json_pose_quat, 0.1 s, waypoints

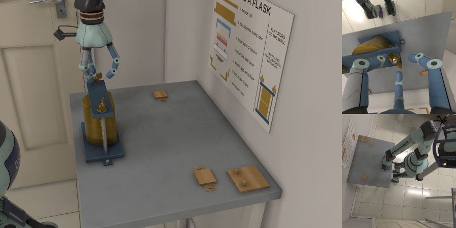R 300 138 171, 1 0 -100, 64 77 0, 47, tips 0 -32 147, 27 16 147, -27 15 146. Base. Camera 245 -788 605, 24 82 -53, 96 -27 3
{"arm": {"position": [0.300, 0.138, 0.171], "rotation": [0.003, 0.342, 0.940, 0.000], "gripper": 0.047, "thumb": [0.000, -0.032, 0.147], "index": [0.027, 0.016, 0.147], "middle": [-0.027, 0.015, 0.146]}, "base": [0.000, 0.000, 0.000]}

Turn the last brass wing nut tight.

{"arm": {"position": [0.302, 0.133, 0.170], "rotation": [0.000, 0.593, 0.805, 0.001], "gripper": 0.046, "thumb": [0.000, -0.030, 0.147], "index": [0.028, 0.016, 0.146]}}
